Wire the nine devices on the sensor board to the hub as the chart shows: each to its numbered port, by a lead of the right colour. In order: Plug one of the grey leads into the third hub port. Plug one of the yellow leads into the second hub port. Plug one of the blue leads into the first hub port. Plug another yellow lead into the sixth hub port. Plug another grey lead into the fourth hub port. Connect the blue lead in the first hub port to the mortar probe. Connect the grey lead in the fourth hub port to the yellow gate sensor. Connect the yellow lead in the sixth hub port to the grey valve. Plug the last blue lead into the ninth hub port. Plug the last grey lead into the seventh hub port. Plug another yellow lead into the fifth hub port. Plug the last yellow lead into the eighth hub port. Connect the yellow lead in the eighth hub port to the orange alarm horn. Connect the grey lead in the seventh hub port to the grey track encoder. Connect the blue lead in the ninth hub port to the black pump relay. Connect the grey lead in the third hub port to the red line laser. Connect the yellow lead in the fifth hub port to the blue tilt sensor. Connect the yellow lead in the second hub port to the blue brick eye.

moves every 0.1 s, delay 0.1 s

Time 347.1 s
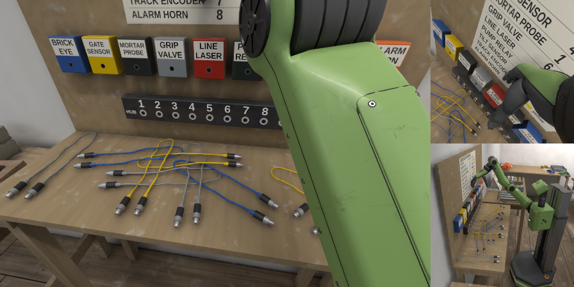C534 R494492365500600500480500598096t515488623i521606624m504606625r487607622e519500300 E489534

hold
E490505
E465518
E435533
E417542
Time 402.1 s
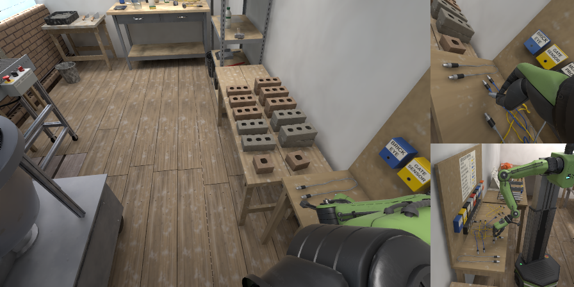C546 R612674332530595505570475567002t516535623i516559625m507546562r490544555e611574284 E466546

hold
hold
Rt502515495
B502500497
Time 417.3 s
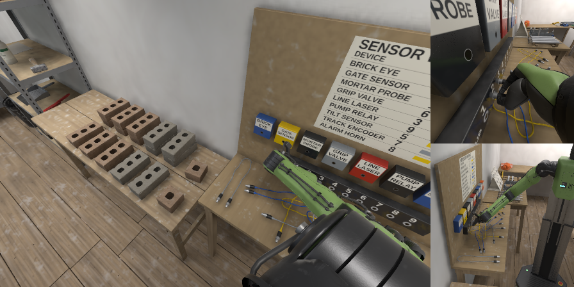C546 R593670367536582545580498440001t513536623i516559625m507546562r490544555e579614295 E466546

hold
hold
hold
hold
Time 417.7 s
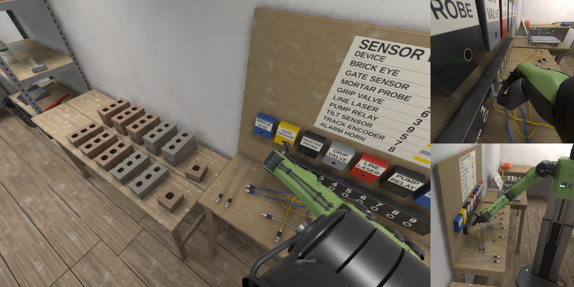C546 R593670367536582545580498440001t513536623i516559625m507546562r490544555e579614295 E466546

hold
hold
Rt505533483
hold
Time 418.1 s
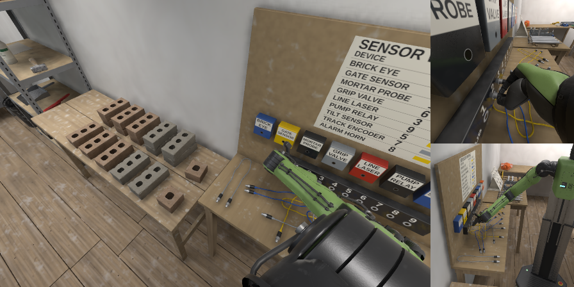C546 R593670367536582545580498440001t513536623i516559625m507546562r490544555e579614295 E466546

hold
hold
hold
hold
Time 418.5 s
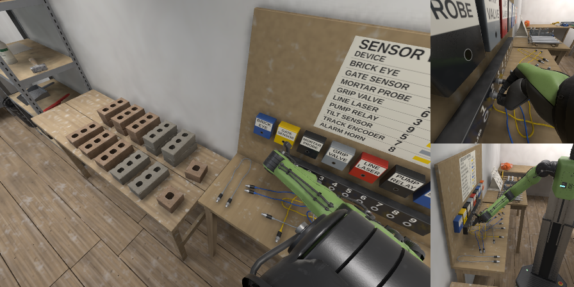C546 R593670367536582545580498440001t513536623i516559625m507546562r490544555e579614295 E466546

hold
hold
hold
hold
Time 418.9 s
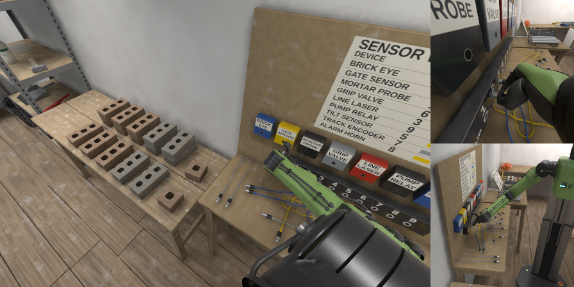C546 R593670367536582545580498440001t513536623i516559625m507546562r490544555e579614295 E466546

hold
hold
hold
hold
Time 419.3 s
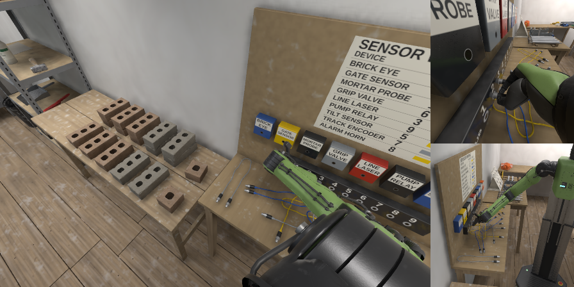C546 R593670367536582545580498440001t513536623i516559625m507546562r490544555e579614295 E466546

hold
Rt504533483
hold
hold
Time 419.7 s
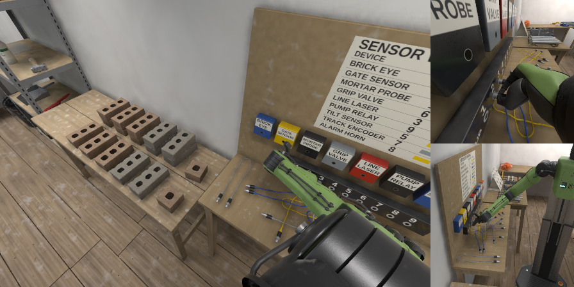C546 R593670367536582545580498440001t513536623i516559625m507546562r490544555e579614295 E466546

hold
hold
hold
hold
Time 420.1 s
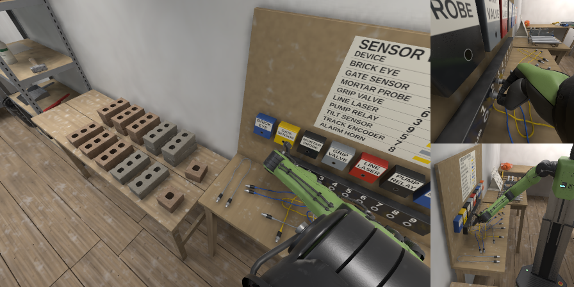C546 R593670367536582545580498440001t513536623i516559625m507546562r490544555e579614295 E466546

hold
hold
hold
hold
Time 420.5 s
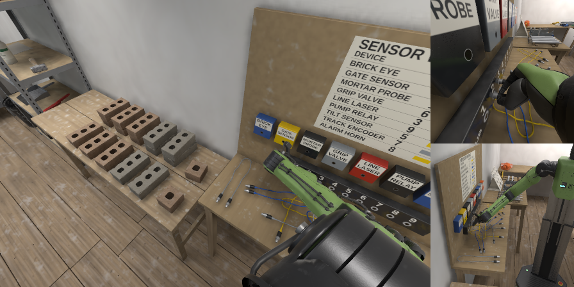C546 R593670367536582545580498440001t513536623i516559625m507546562r490544555e579614295 E466546

hold
hold
hold
hold
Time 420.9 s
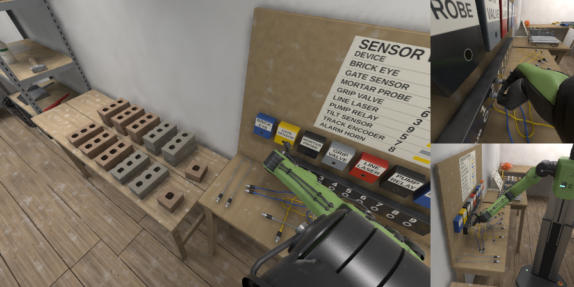C546 R593670367536582545580498440001t513536623i516559625m507546562r490544555e579614295 E466546

hold
hold
hold
hold
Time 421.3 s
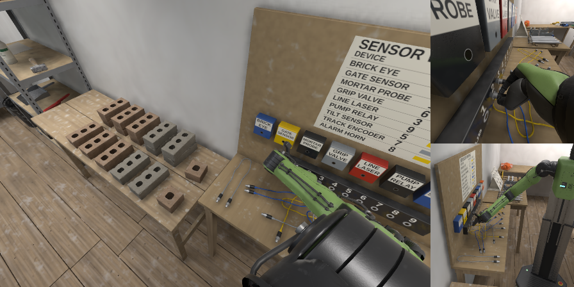C546 R593670367536582545580498440001t513536623i516559625m507546562r490544555e579614295 E466546

hold
Rt503533484
hold
hold
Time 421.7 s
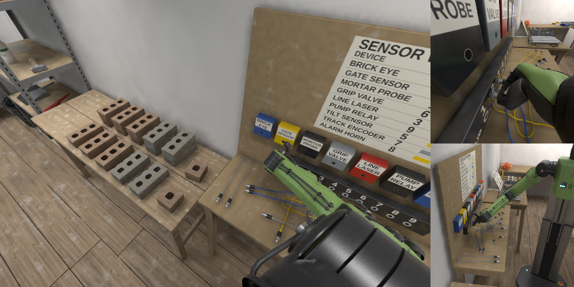C546 R593670367536582545580498440001t512536623i516559625m507546562r490544555e579614295 E466546

hold
hold
hold
hold
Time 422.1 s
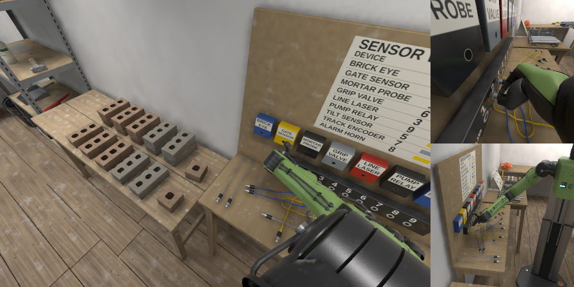C546 R593670367536582545580498440001t512536623i516559625m507546562r490544555e579614295 E466546

hold
hold
hold
hold
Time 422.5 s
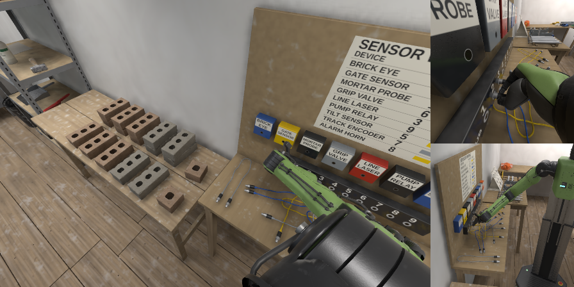C546 R593670367536582545580498440001t512536623i516559625m507546562r490544555e579614295 E466546

hold
Rt502522491i504476490
Rt500505498i501494498
Rt500499500i500501500
Rt500498500i500502500
Rt500497500i500503500
Rt500494500i500504500m500500501r500499501
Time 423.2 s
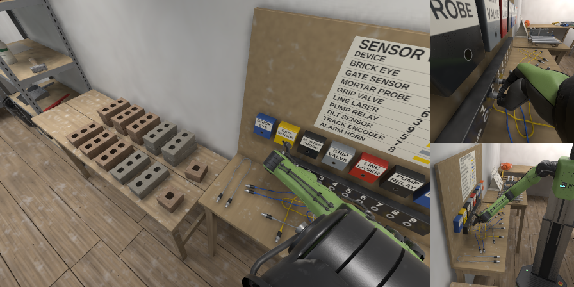C546 R593670367536582545580498440005t512534623i516562626m507546562r490544555e579614295 E466546

Rt502492501i500507500m500499505r500498505
Ri499504500m500498507
Rm500498507r500499505
Rt501499500m499499507r500499505
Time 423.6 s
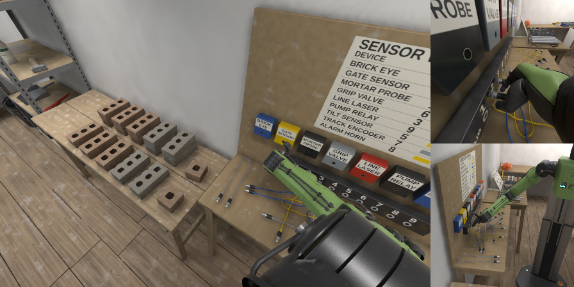C546 R593670366536582545580498440015t514526624i515568625m507544568r490542560e579614294 E466546

R499498498500500500500t501500500m500500502r500499505
R495490493500501498500m500500502r500499504
R491483487500499497500m500500502
R489481484501493497500
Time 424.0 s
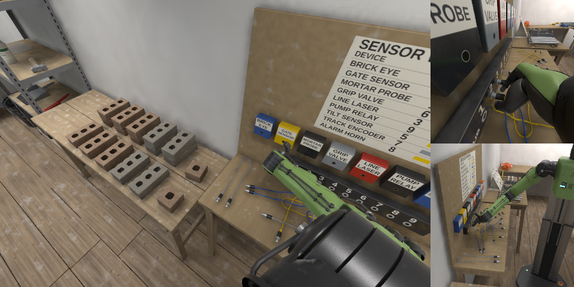C546 R591668364537581544580496440015t515526624i515568625m507543572r490540565e581614293 E466546

R489484482501487498500
R489493481501484500500m500501501
R489501482500483502500
R490508485499483503500
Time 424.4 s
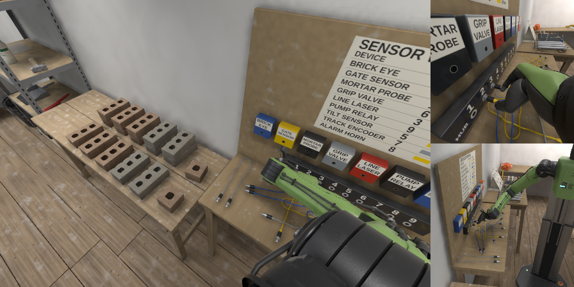C546 R587662358531580551588495454015t515526624i515568625m506543574r490540566e588610287 E466546

R491511487499483504500
R493512490498484504500
R494512493498486504500
R495510496498489503500
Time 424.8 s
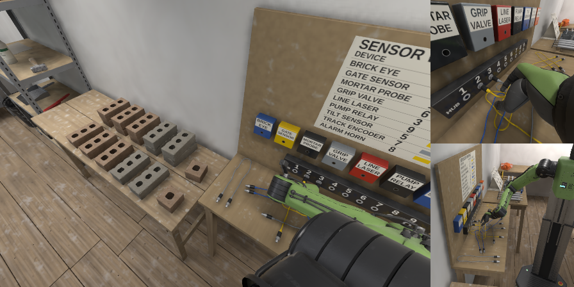C546 R582667352511582556598500480015t515526624i515568625m506544574r490540566e598604278 E466546

R497507497499492502500
R498504499
R499502499500499501500
hold
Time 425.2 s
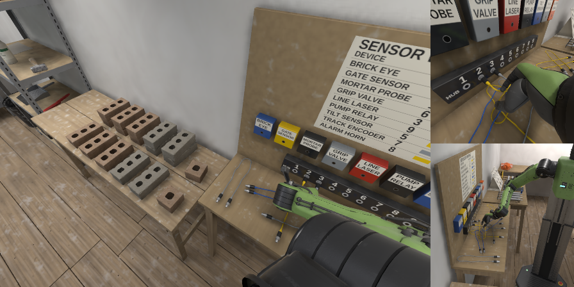C546 R581670351504583555599503489015t515526624i515568625m506544574r490540566e599602277 E466546

hold
B500500503
B500500514
B500500532
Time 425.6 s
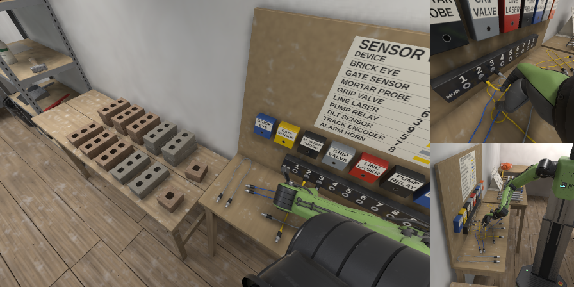C546 R581670351503583555599503490015t515526624i515568625m506544574r490540566e599602277 E466546

R498499501 B500500547
B500500551
B500500543
B500500525
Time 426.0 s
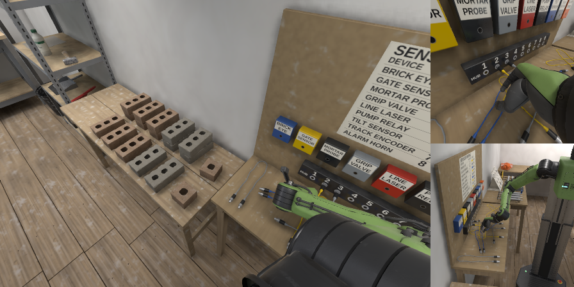C546 R581670351503583555599503490015t515526624i515568625m506544574r490540566e599603277 E466546

hold
R502500498
hold
hold
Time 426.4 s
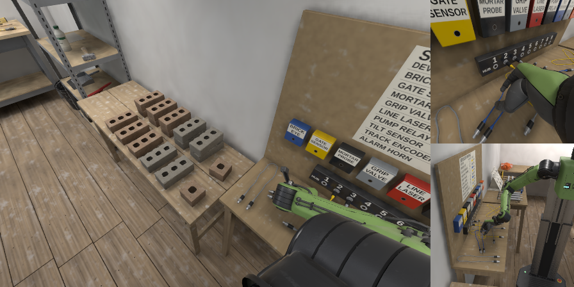C546 R581670351503583555599503489015t515526624i515568625m506544574r490540566e599603277 E466546

R499500501
hold
hold
hold
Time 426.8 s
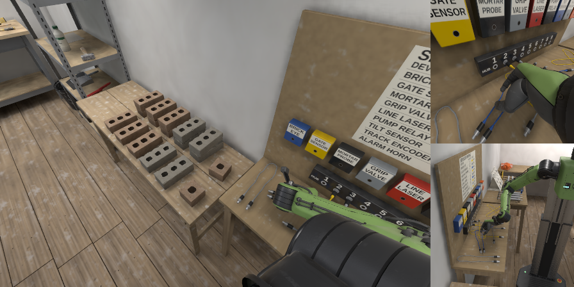C546 R581670351503583555599503489015t515526624i515568625m506544574r490540566e599603277 E466546

R500504503500496501500
R500508507499491502500
R500512509498487502500
R500514510498485503500
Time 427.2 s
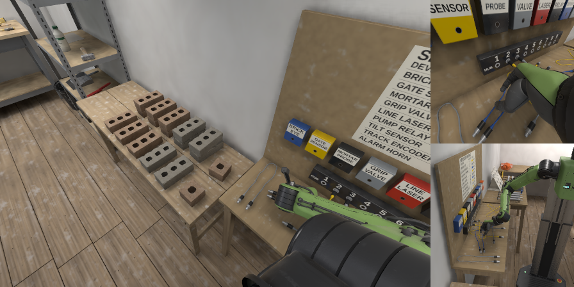C546 R581672353497584554600505498015t515526624i515568625m506544574r490540566e600601277 E466546

R499515511498483504500
R499515511498482503500
R499514510498482503500
R499512510499482503500
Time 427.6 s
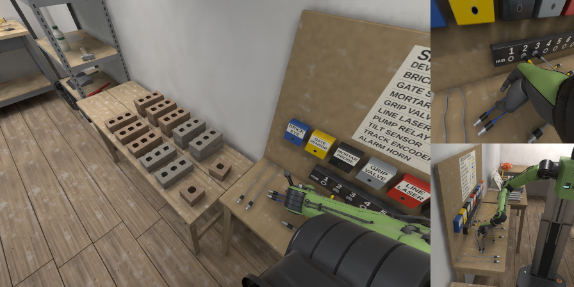C546 R580679357480585549597510523015t515526624i515568625m506544574r490540566e602598278 E466546

R499510508499482503500
R498510507499482502500
R498509506500482502500
R497507505500481502500
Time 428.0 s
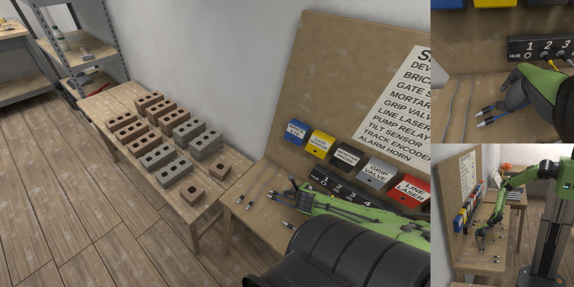C546 R578683360466585541588513546015t515526624i515568625m506544574r490540566e603597278 E466546

R497506504501481501500
R496506503501482501500
R496505502502482501500
R496504501503482500500
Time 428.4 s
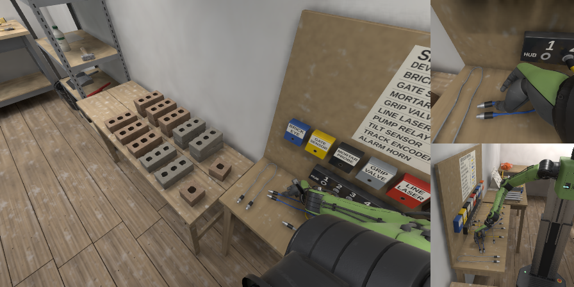C546 R576687362453583529569514571015t515526624i515568625m506544574r490540566e603596278 E466546

R496503500503483500500
R497503499504484500500
R497502498504486499500
R497502498504488499500
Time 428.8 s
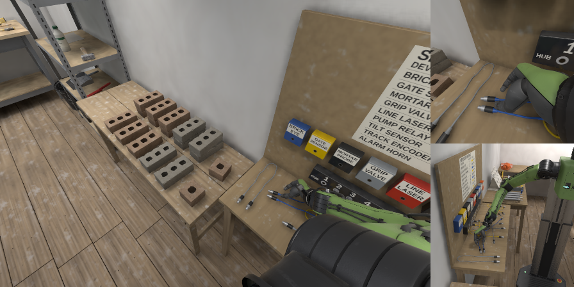C546 R575688361447582521551511585015t515526624i515568625m506544574r490540566e603597278 E466546

R497501498503491500500
R498501498502494500500
R499500499501496500500
hold
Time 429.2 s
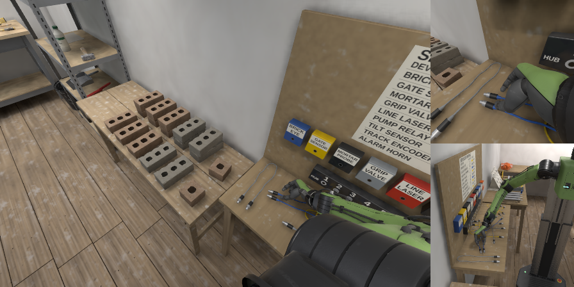C546 R574688360445582517538506592015t515526624i515568625m506544574r490540566e602598278 E466546

R500500500500500500500
R500500500
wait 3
R500499500
hold
hold
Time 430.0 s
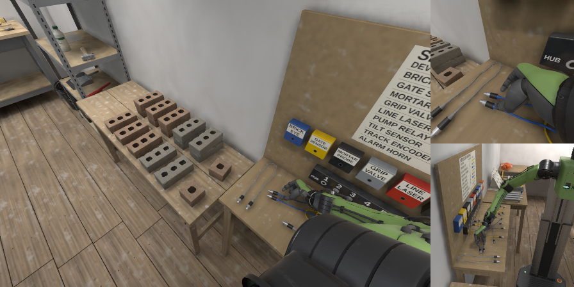C546 R574688360445582517537506593015t515526624i515568625m506544574r490540566e602598278 E466546

hold
R495504506503500500500
R491509512505501499500
R491514511505501499500
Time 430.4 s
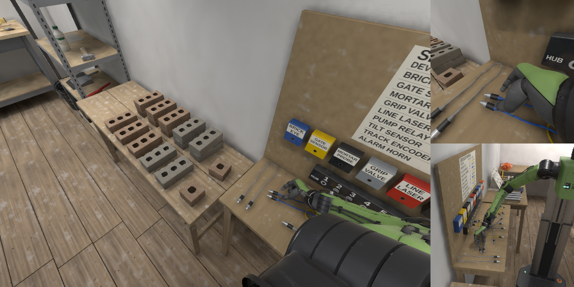C546 R572690363445581520538503593015t515526624i515568625m506544574r490540566e599602277 E466546

R493516507504501499500
R495515503
R496511501502501500500
R498506501
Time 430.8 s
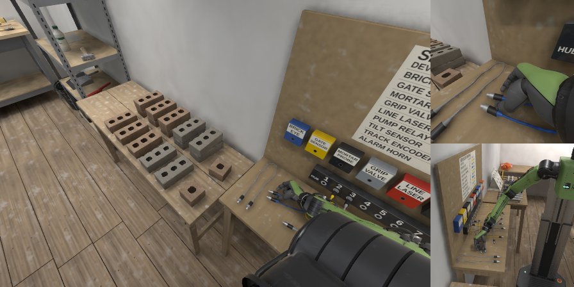C546 R570696365446581524539499592015t515526624i515568625m506544574r490540566e594609277 E466546

hold
Rt499499500
hold
hold
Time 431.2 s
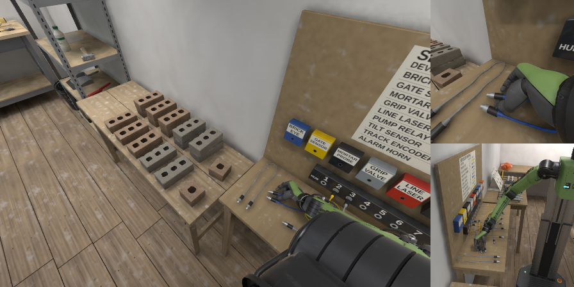C546 R570696365446580524539498592014t516527624i515568625m506544574r490540566e593610277 E466546

hold
Rt498500501i500498500
Rt499503500i500495500
Rt499504500i500495500
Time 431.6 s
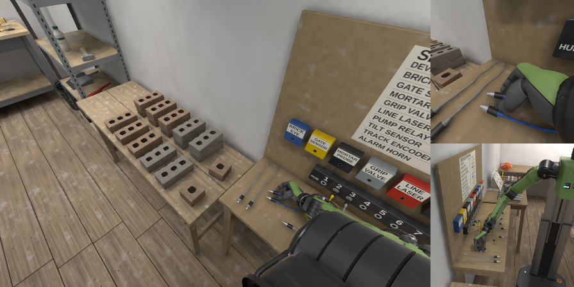C546 R570696365446580524539498592014t516527624i515567626m506544574r490540566e593610277 E466546

Rt499505500i500494500
Ri501494500
Rt499505500i501494500
Rt499506500i501494500
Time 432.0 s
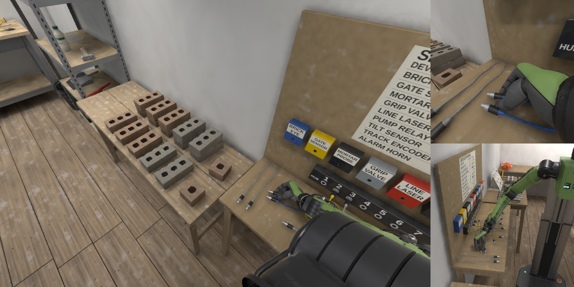C546 R570696365446580524539498592007t517530625i516560626m506544574r490540566e593610277 E466546

Ri500497500
Rt499509497i501491497m500500499
Rt500519493i503481492m500500497r500500497
Rt501528488i505472486
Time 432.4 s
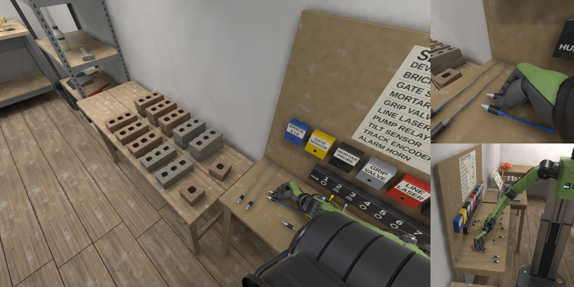C546 R570696365446580524539498592004t517532625i516557626m506544573r490540565e593610277 E466546

R501498500t501529488m500500497r500500497
R501493500499500500500t501529488i505473487m500500497r500500497
R500489501t501524491i504477490m500500497
R500487500499499500500t501515495i502485494m500500497r500500497
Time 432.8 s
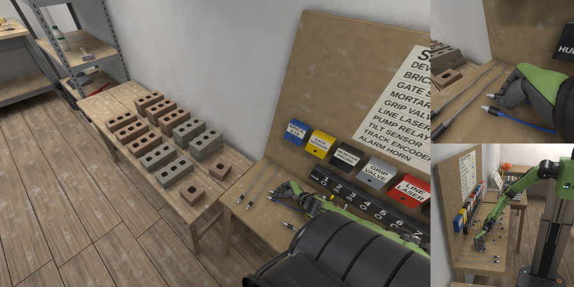C546 R570694365446581524539499592002t516533624i517557626m507544570r490540562e594609277 E466546

R500487500499499500500t501513496i503486495m500500497r500500497
R499488500499499500500m500500497
R499492499i502486495m500500497r500501497
R500497499499500500500t501514496m500500497
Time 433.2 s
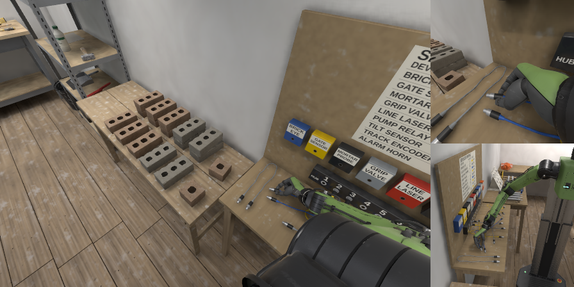C546 R570689365446581521537501593003t516532625i517557626m507544566r490540558e598604278 E466546

hold
R500500500m500501498r500501499
hold
hold
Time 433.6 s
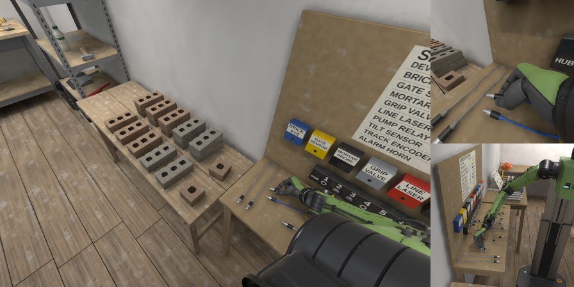C546 R570689365446581521538501593004t516532625i517557626m507545563r490542556e599603278 E466546

hold
hold
hold
hold
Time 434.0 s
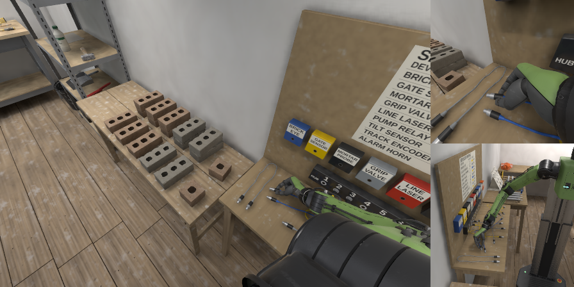C546 R570689365446581521538501593004t516532625i517557626m507545563r490542556e599603278 E466546

hold
hold
hold
Rt502514496r500501500
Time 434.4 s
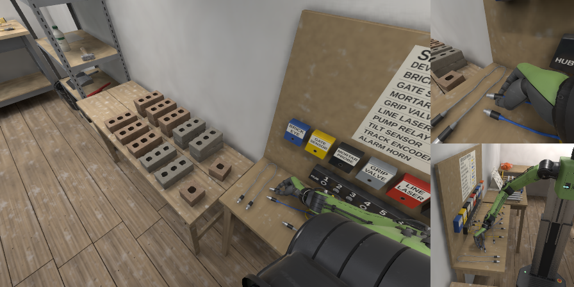C546 R570689365446581521538501593004t516532625i517557626m507545563r490542556e599603278 E466546

hold
hold
hold
R501499500498504499500t502517494i502484493
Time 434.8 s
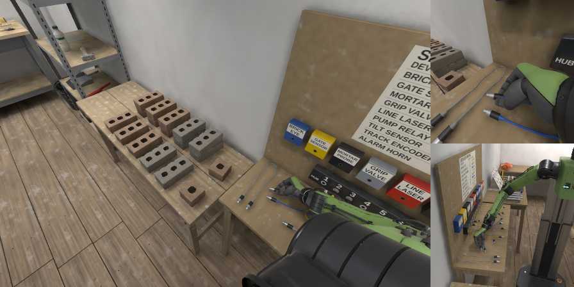C546 R570689365446581521538501593004t516532625i517557626m507545563r490543556e599603278 E466546

R503498501496508499500t502518494i502483493
R505497501495512499500
R507496500495516498500t502518494
R507494500495518497500
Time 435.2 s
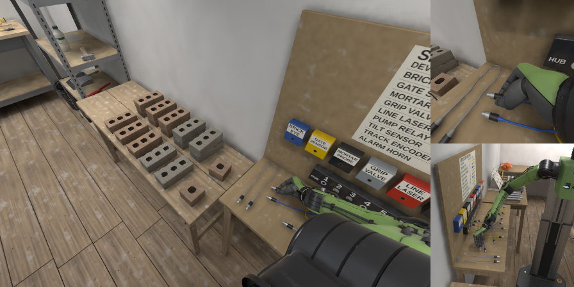C546 R572688365450583524550506586004t517532625i516557625m507545563r490543556e600601278 E466546

R508494498496518497500t502520493i503481492
R508494497497518497500t502523491i504478490
R508494496498519497500t503527489i505475488
R507493495498519497500t502519494i504482493
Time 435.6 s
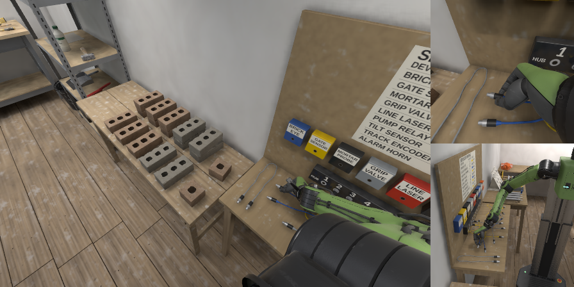C546 R576686365463587532575508566003t517533624i517557626m507545563r490543556e601599279 E466546

R507493495499518497500t501517494i502483493
R507493495500518497500
R508493494500519497500t502517494
R508492493500519497500
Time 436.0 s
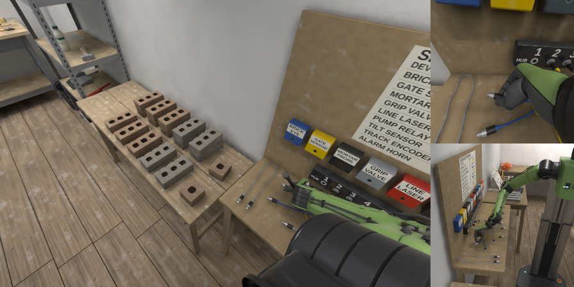C546 R580683363477589540591504542003t517533624i516557625m507545563r490543556e600600279 E466546

R508492493501519497500
R507492494501519496500
R508492494501518496500t500518494
R508491493501518496500t500519493i503481492
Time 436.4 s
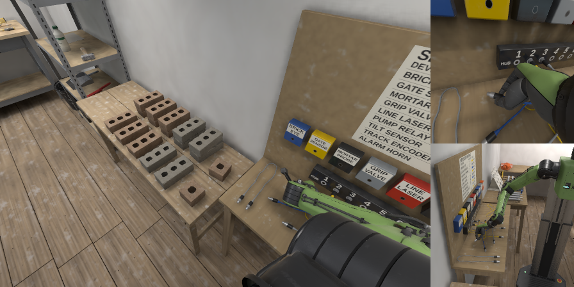C546 R584679360492589545598500518003t518533624i516557625m507545563r490543556e598603279 E466546

R508491492501519496500t500518494i503482493
R507491493502519496500t501517494i503483493
R507491493502519496500t501521492i504479491
R508491493502518496500t501519493i504481492
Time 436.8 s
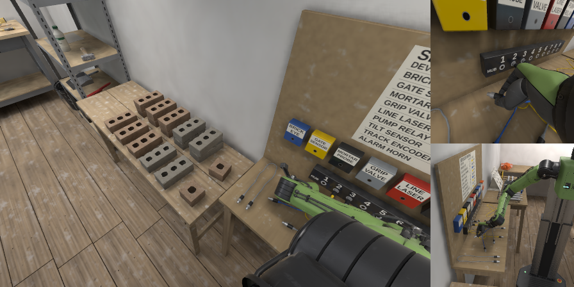C546 R588676357510588547599495490003t518533624i516557625m507545563r490543556e595607280 E466546

R508491493502518496500t500517494i503483493
R509492493502519495500i501482493
R509492493502519495500t501517495i500482493
R508492493502518495500
